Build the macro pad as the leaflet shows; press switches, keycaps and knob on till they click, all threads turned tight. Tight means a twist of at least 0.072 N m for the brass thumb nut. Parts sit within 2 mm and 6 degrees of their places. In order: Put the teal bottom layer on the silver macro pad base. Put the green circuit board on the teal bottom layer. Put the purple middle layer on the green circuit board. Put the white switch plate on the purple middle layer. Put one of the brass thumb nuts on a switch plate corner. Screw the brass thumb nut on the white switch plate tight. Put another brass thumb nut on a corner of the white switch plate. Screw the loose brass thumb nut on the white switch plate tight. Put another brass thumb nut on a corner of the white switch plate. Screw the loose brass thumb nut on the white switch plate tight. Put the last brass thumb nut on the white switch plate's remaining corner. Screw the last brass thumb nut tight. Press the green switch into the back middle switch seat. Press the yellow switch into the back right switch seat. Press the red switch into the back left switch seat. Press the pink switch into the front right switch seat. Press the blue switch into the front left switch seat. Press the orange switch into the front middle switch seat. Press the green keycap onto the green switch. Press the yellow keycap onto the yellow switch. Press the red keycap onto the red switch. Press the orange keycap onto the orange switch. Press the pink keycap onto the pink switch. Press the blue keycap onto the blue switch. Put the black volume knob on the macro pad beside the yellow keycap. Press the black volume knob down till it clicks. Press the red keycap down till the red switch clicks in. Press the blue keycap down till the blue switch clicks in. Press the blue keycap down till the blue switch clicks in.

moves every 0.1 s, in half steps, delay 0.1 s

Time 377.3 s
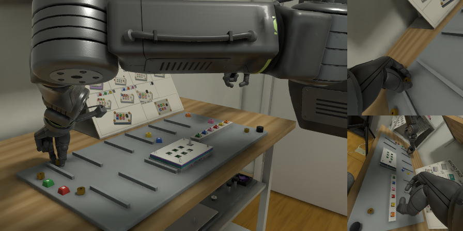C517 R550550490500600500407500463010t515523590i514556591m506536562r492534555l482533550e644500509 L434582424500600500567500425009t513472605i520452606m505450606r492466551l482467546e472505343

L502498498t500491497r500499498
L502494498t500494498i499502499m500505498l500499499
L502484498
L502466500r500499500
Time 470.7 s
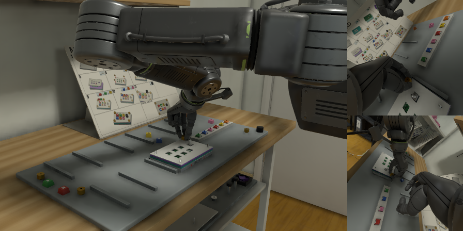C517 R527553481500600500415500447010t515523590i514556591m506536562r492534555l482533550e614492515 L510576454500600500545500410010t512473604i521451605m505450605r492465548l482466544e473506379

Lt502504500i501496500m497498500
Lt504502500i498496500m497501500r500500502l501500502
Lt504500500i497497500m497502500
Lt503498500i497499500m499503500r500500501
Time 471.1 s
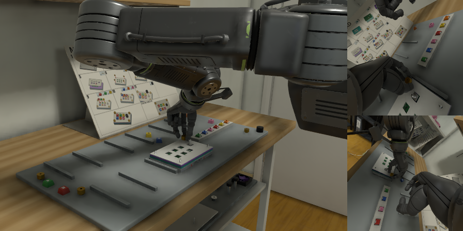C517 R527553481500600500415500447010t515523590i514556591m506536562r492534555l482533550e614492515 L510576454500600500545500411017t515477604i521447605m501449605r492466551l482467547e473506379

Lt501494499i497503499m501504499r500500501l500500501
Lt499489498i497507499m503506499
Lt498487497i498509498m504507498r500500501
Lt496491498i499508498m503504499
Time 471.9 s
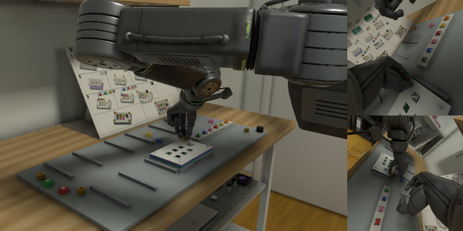C517 R527553481500600500415500448010t515523590i514556591m506536562r492534555l482533550e614492515 L510576454500600500545500411008t516472605i518451605m504452605r492466553l482467548e473506379

hold
Lt495489496i500509498m503503498
hold
Lt494489497
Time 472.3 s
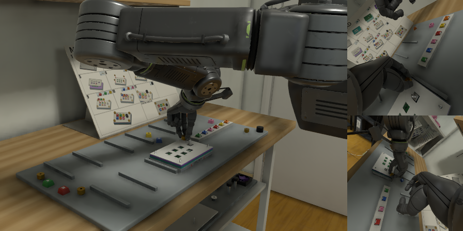C517 R527553481500600500415500448010t515523590i514556591m506536562r492534555l482533550e614492515 L510576454500600500545500411008t515472605i521453606m507450605r492466553l483467549e473506379

Lt493501500i502501500m501498500
Lt492504500i505499500m499495500
Lt493504499i505498500
Lt499503499i502497500m497497500
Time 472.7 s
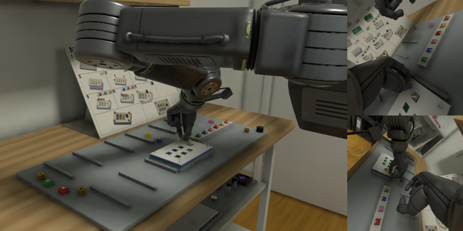C517 R527553481500600500415500447010t515523590i514556591m506536562r492534555l482533550e614492515 L510576454500600500545500411012t509474605i524453606m508447605r492466553l483467549e473506379

Lt505502500i498495500m494501500
Lt508501500i495494500m493504500
Lt508500500i494494500m495505500
Lt505496500i495499500m498505500
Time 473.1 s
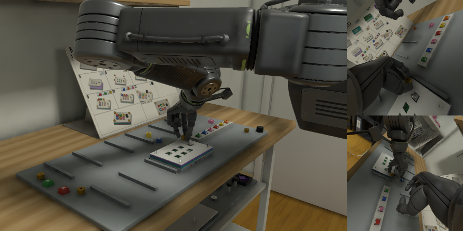C517 R527553481500600500415500447010t515523590i514556591m506536562r492534555l482533550e614492515 L510576454500600500545500411017t514477604i522448606m501448605r492466553l483467549e473506379

Lt501491499i496505499m501506499
Lt498487497i497509498m503507498
Lt495490498i498509498m504505499
hold
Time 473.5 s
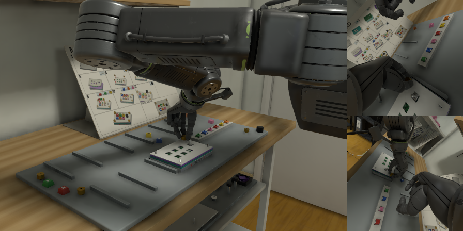C517 R527553481500600500415500447010t515523590i514556591m506536562r492534555l482533550e614492515 L510576454500600500545500411007t517471604i517450605m502453605r492466553l483467549e473506379

Li500508498m502502499
Lt496491497i501508498
Lt495490497i502508498m502503498
Lm502502498
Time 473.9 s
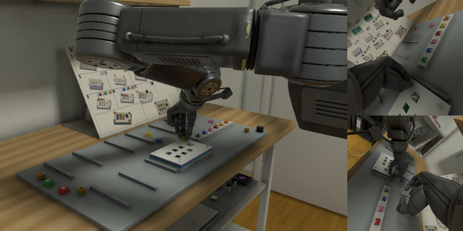C517 R527553481500600500415500448010t515523590i514556591m506536562r492534555l482533550e614492515 L510576454500600500545500411008t516472605i517451606m504452605r492466553l483467549e473506379

Li501509497m502502498
Lt494489496m502503498
Li499509498
Lt497490497i499506499
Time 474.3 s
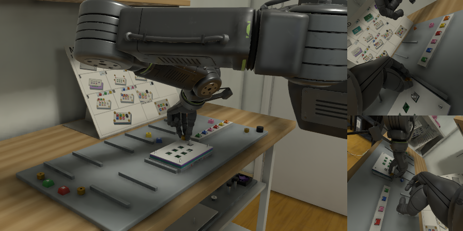C517 R527553481500600500415500447010t515523590i514556591m506536562r492534555l482533550e614492515 L510576454500600500545500411007t515472605i521453605m507450605r492466553l483467549e473506379

Lt495495498i501503499m500501499
Lt493502500i504499500m499496500
Lt492505500i504498500m499495500
Lt494504500i503497500m498496500
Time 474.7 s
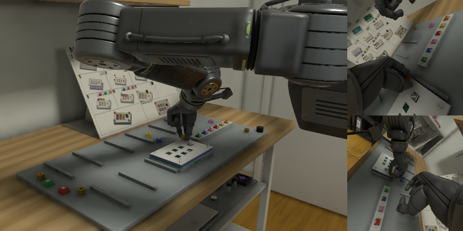C517 R527553481500600500415500447010t515523590i514556591m506536562r492534555l482533550e614492515 L510576454500600500545500411010t512473605i524454605m507448605r492466553l483467549e473506379

Lt499503500i501496500m497498500
Lt503502500i499496500m496501500
Lt504501500i498496500
Lt499500500i499500500m501500500
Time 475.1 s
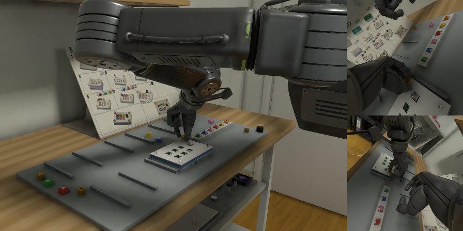C517 R527553481500600500415500447010t515523590i514556591m506536562r492534555l482533550e614492515 L510576454500600500545500411017t510477605i525450605m504446605r492466553l483467549e473506379

Lt501500500i497496500m502498500r500500501
Lt502500500i496495500r500500502l500500501
hold
Lt502497500i498502500m500501500
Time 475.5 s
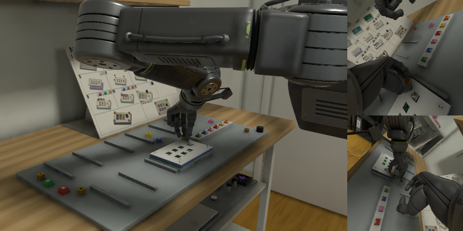C517 R527553481500600500415500447010t515523590i514556591m506536562r492534555l482533550e614492515 L510576454500600500545500411020t512477605i521445605m505444605r492466555l482467549e473506379

Lt500493500i499506500m500505500l500500501
hold
Lt500494500i500506500m500505500
Lt500499499i500506500m500505500
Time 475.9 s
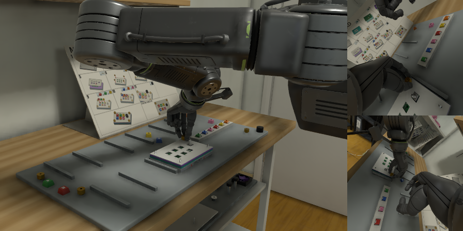C517 R527553481500600500415500447010t515523590i514556591m506536562r492534555l482533550e614492515 L510576454500600500545500411012t512473605i520449606m505448605r492466555l482467550e473506379

Li500501499m500505500
Lt500493498i499503499m500501499
Lt501487497i499504498m500502498r500500498l500500498
Lt501486497
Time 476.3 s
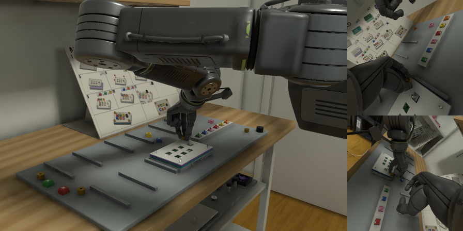C517 R527554481500600500415500448010t515523590i514556591m506536562r492534555l482533550e614492515 L510576454500600500545500411010t512473605i520451606m505450605r492466555l482467550e473506379

Lt501488497r500500497
Li499505498m500504498l501500498
Lr500500498
Lr500500498l501500498
Lt502488496r500500498l500500498
Lr500500498
Lr500500498l500500498
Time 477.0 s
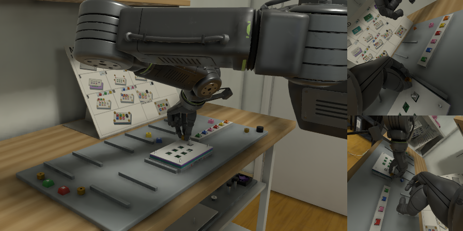C517 R527553480500600500415500447010t515523590i514556591m506536562r492534555l482533550e614492515 L510576454500600500545500411009t512472605i521452605m506450605r492466551l482467546e473506379

hold
Lr500499498l500499498
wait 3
Lr499499499l500499499
hold
hold
Lt501493498i499504499m500503499r500500501l500500501
Lt500502500i503498500m498498500r500501502l500501502
Lt500505500i503497500m497496500
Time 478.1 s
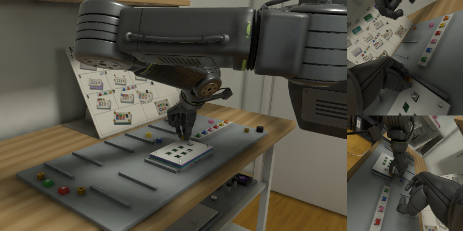C517 R527553481500600500415500447010t515523590i514556591m506536562r492534555l482533550e614492515 L510576454500600500545500411009t512472605i521451605m506450605r491465548l482465543e473506379

Lt501504500i502496500m496497500r500501502l501501502
Lt503502500i499496500m496500500r500500502
Lt505500500i497496500m497502500
Lm498503500r500500502l500500501
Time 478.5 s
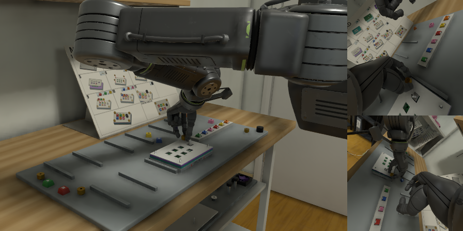C517 R527553481500600500415500447010t515523590i514556591m506536562r492534555l482533550e614492515 L509576454500600500545500411017t514476605i522447605m501447605r491466550l482466545e473506379

Lt502496500i497501500m500504500
Lt499491499i497506499m502506499l500500501
Lt498487497i497509498m504507498
Lt495489498i498509498m504504499
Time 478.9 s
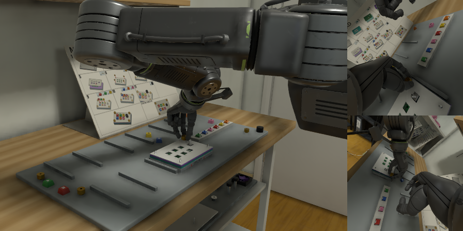C517 R527553481500600500415500448010t515523590i514556591m506536562r492534555l482533550e614492515 L510576454500600500545500411009t517472605i519449605m501453604r491466552l482466546e473506379

Lr500500501
Lt496491497i500507498m502502499
Lt496490496i501507498
Lt495490496i501508498m502502498
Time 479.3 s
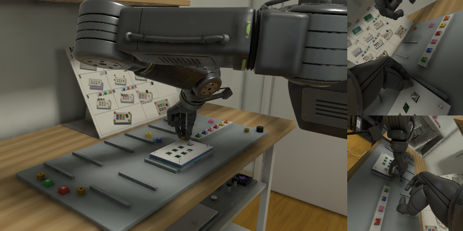C517 R527553481500600500415500448010t515523590i514556591m506536562r492534555l482533550e614492515 L510576454500600500545500411008t516472605i518450605m504452605r491466553l482466547e473506379

Lt495489497i501508498
Li500508498m502502498l501500501
Lt495488497i500508498m502503498
Li499508498
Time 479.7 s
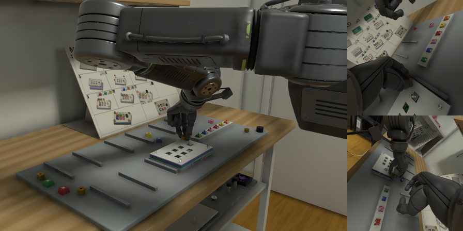C517 R527553481500600500415500447010t515523590i514556591m506536562r492534555l482533550e614492515 L510576454500600500545500411008t515471605i521453605m507450605r491466553l482466547e473506379

Lt493500499i502501500m502498500
Lt493503499i504499500m500496500
Lt492504499i504498500m499494500
Lt497503500i503497500m497497500
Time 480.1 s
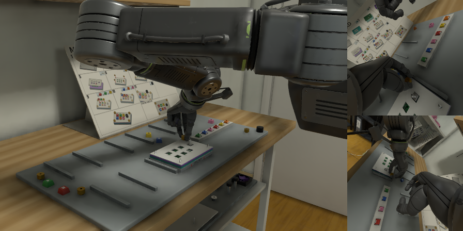C517 R527553481500600500415500448010t515523590i514556591m506536562r492534555l482533550e614492515 L510576454500600500545500411011t510474605i524454605m509447605r491466553l482466548e473506379

Lt503502500i500495500m495500500
Lt507501500i496494500m493503500
Lt509500500i495494500m494505500
Lt506498500i495497500m496505500
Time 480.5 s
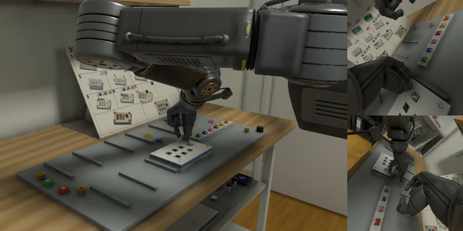C517 R527553481500600500415500447010t515523590i514556591m506536562r492534555l482533550e614492515 L510576454500600500545500411016t513476605i523448605m502446605r491466553l482466548e473506379

Lt502493499i496503499m500506499
Lt499488498i496508499m503507499
Lt498487497i497509498m504507498
Lt496491498i499508498m503503499
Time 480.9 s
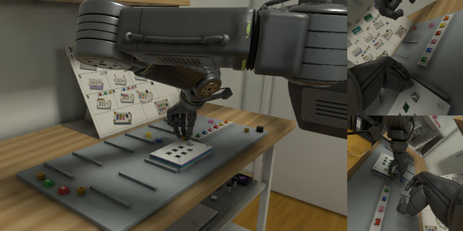C517 R527553481500600500415500447010t515523590i514556591m506536562r492534555l482533550e614492515 L510576454500600500545500411008t516471605i518450605m502453604r491466553l482466548e473506379

hold
Lt495491497m502502499
Lt495490497i500508498
Lt495489497i501508498m502502498
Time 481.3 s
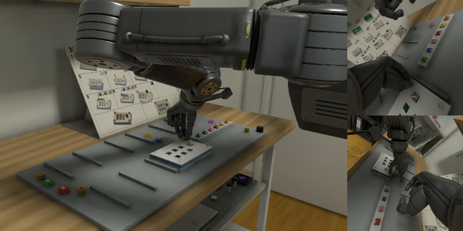C517 R527553481500600500415500448010t515523590i514556591m506536562r492534555l482533550e614492515 L510576454500600500545500411008t516472605i518451605m504452605r491466553l482466548e473506379

Lm502502498
Lt495488497i500509498m502502498
Lm502503498
hold
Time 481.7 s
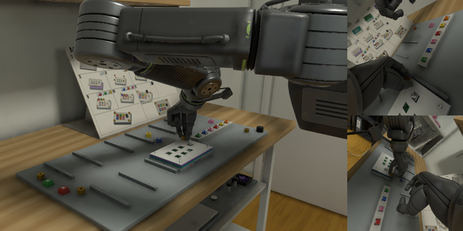C517 R527553481500600500415500448010t515523590i514556591m506536562r492534555l482533550e614492515 L510576454500600500545500411007t515471605i521453605m507450605r491466553l482466548e473506379

Lt496492498i500504499m500503499
Lt494499499i503501500m500498500
Lt492504499i505498500m499494500
Lt493504499
Lt497503499i502497500m498497500
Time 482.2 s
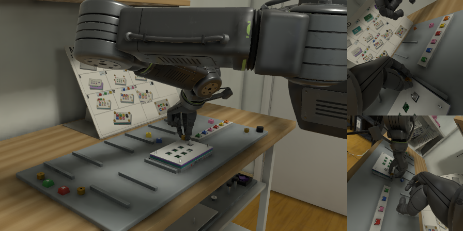C517 R527553481500600500415500447010t515523590i514556591m506536562r492534555l482533550e614492515 L510576454500600500545500411010t512473606i524454606m508447605r491466553l482466548e473506379

Lt502502500i500496500m496500500
Lt504501500i498496500m496502500
Lt499500500i500501500m501500500
Lt501501500i497497500m502499500r500500501
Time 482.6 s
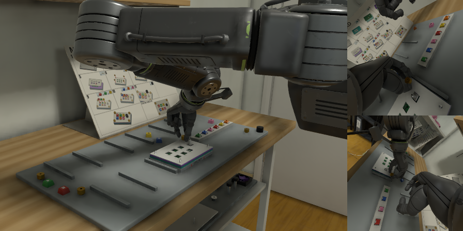C517 R527553481500600500415500447010t515523590i514556591m506536562r492534555l482533550e614492515 L510576454500600500545500411016t510476605i525450605m504445605r491466553l482466548e473506379

Lt502501500i495495500m501499501r500501502l500500501
Lr500501502
Ll500500501
Lt501494500i499506500m500504500r500500501l500501502
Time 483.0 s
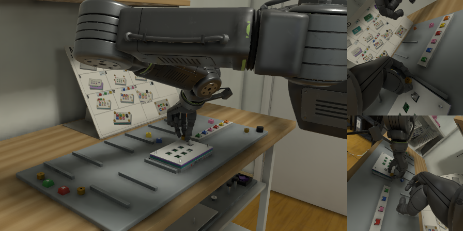C517 R527553481500600500415500447010t515523590i514556591m506536562r492534555l482533550e614492515 L510576454500600500545500411019t512477605i522447606m506444605r492466554l482466548e473506379

Lt500493500i500506500m500506500
Li500506500
Lt500499500i500507500m500506500
Lt500499499i500502499m500506499
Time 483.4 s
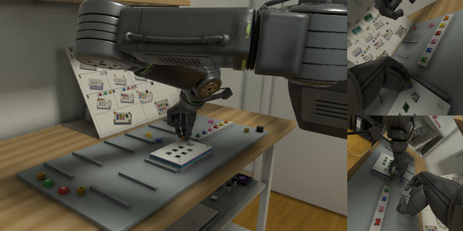C517 R527553481500600500415500447010t515523590i514556591m506536562r492534555l482533550e614492515 L510576454500600500545500411012t513473605i520450606m505449606r492466555l482467550e473506379

Lt500493498i499503499m500502499
Lt501487497i499504498m500502498r500500498l500500498
Lt501486496m500503498l501500498
Li499505498r500500497
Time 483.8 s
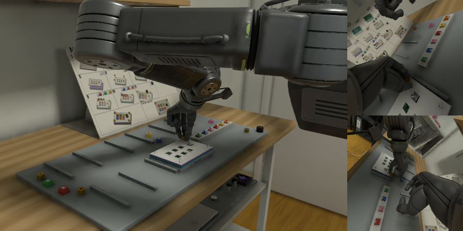C517 R527553481500600500415500447010t515523590i514556591m506536562r492534555l482533550e614492515 L510576454500600500545500411010t512473605i520451606m505450606r492466555l482467550e473506379

Ll501500498
Lt501489497m499505498r500500498
hold
Lr500500498l500500498
hold
hold
Lr500500498l500499498
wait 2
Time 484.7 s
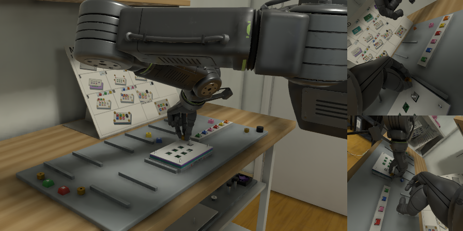C517 R527553481500600500415500447010t515523590i514556591m506536562r492534555l482533550e614492515 L510576454500600500545500410009t512472605i520452605m505450605r492467550l482467545e473506379

Lr500499498l500499499
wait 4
Lt500493498i499504499m500503499r500500501
Lt500502500i503498500m498498500l500500501
Lt500505500i503497500m497496500r500501502l500501502
Lt501504500i502496500m497497500r500501502
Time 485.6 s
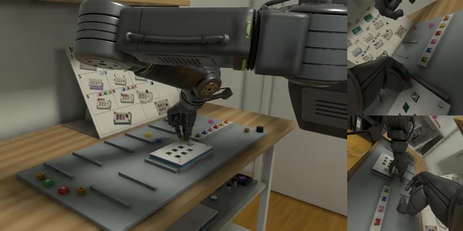C517 R527553481500600500415500447010t515523590i514556591m506536562r492534555l482533550e614492515 L510576454500600500545500411011t512474605i522451606m504450605r492466548l482465544e473506379

Lt503502500i500496500m497499500r500500502l500500502
Lt504500500i498497500m497502500r500500502
hold
Lt501496500i498502500m500504500l501500501
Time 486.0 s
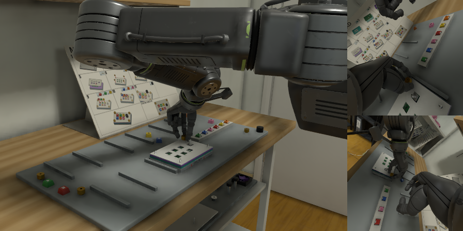C517 R527553481500600500415500447010t515523590i514556591m506536562r492534555l482533550e614492515 L510576454500600500545500411017t515476605i522446605m500448605r492467551l482466546e473506379

Lt499491499i497506499m503506499r500500501
Lt498487497i496509498m504508498
Lt496489498i497509498m504505499r500500501
Lm502503499
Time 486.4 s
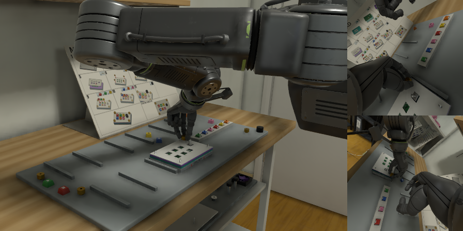C517 R527553481500600500415500448010t515523590i514556591m506536562r492534555l482533550e614492515 L510576454500600500545500411008t515472605i518450605m502453605r492467552l482466547e473506379

Lt496490497i500508498m502502499l500500501
hold
Lt496489497i501508498m502502498
Lt495489497
Li500509498m502503498
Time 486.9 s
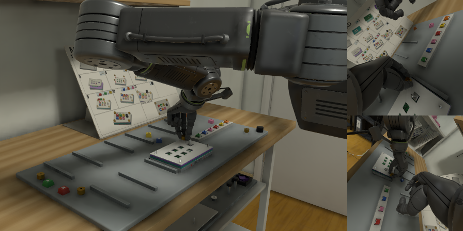C517 R527553481500600500415500448010t515523590i514556591m506536562r492534555l482533550e614492515 L510576454500600500545500411008t515472605i519451606m505451606r492467553l482466548e473506379

Lm502503498
Lt495488496
Lt495500500i502501500m501498500
Lt494502499i504500499m499496500r500500501
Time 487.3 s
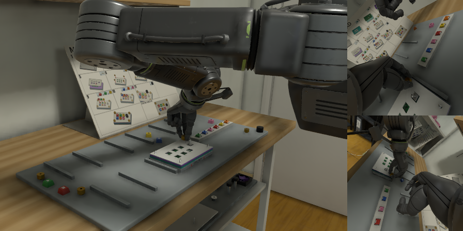C517 R527553481500600500415500448010t515523590i514556591m506536562r492534555l482533550e614492515 L510576454500600500545500411008t514472606i521453606m507450605r492467553l482466548e473506379

Lt494504499i505499499m499495500
Lt498503499i503498500m498496500
Lt503503500i500495500m496499500
Lt506501500i497494500m494503500
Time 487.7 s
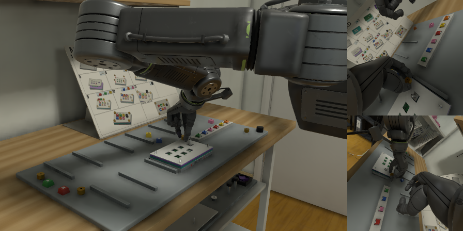C517 R527553481500600500415500447010t515523590i514556591m506536562r492534555l482533550e614492515 L510576454500600500545500411014t508475605i526453605m506445605r492467553l482466548e473506379

Lt508500500i495494500m494505500
Lt505498500i496498500m497505500
Lt502493499i496503499m501506499
Lt499488498i496508499m503507498
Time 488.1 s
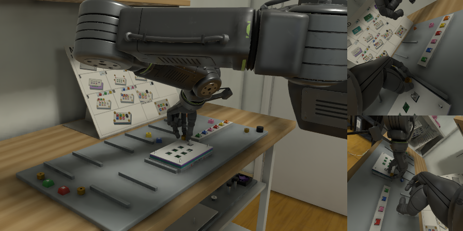C517 R527553481500600500415500447010t515523590i514556591m506536562r492534555l482533550e614492515 L510576454500600500545500411016t516476605i521447605m500449606r492467553l482466548e473506379

Lt498487498i497509499m504507498
Lt496490498i498508498m503503499
hold
Lt496490497i500508498
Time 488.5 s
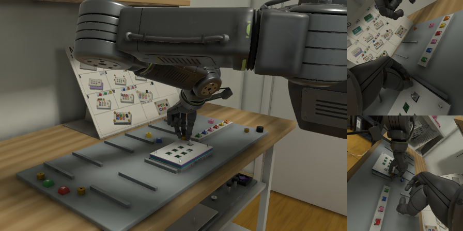C517 R527553481500600500415500448010t515523590i514556591m506536562r492534555l482533550e614492515 L510576454500600500545500411008t516472605i518450606m503452605r492467553l482466548e473506379

Lt496490497i501508498m501503499
Lt495489497
Li500508497m502503498
Li500509498m502503498
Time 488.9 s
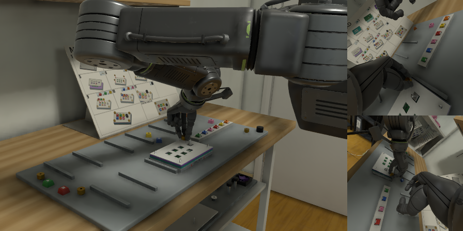C517 R527553481500600500415500447010t515523590i514556591m506536562r492534555l482533550e614492515 L510576454500600500545500411008t515472606i520452606m505451606r492467553l482466548e473506379

Lt495488497m502503498
Li499508498
Lt496492497i500504498m500502498
Lt494499498i502500499m499498499
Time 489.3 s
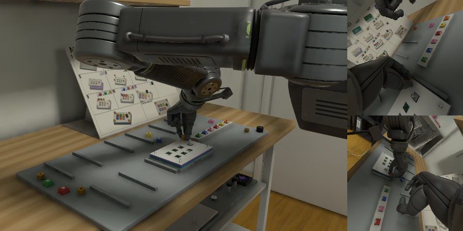C517 R527553481500600500415500447010t515523590i514556591m506536562r492534555l482533550e614492515 L510576454500600500545500411007t514472606i522455606m507450606r492467553l482466548e473506379

Lt493504499i504498500m499494500
Li504497500m499495500
Lt499503500i502496500m498497500
Lt503502500i499496500m496500500
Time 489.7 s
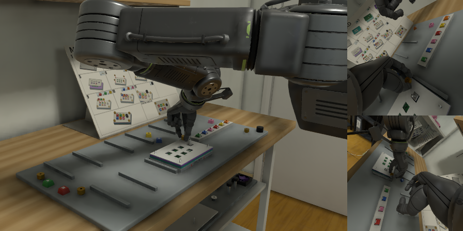C517 R527553481500600500415500447010t515523590i514556591m506536562r492534555l482533550e614492515 L510576454500600500545500411013t508474605i525453605m506445605r492467553l482466548e473506379

Lt504502500i498496500m496502500
Lt499500500i500501500m501500500
Lt500501500i498497500m502499500r500500501
Lt502501499i496494500l500501502
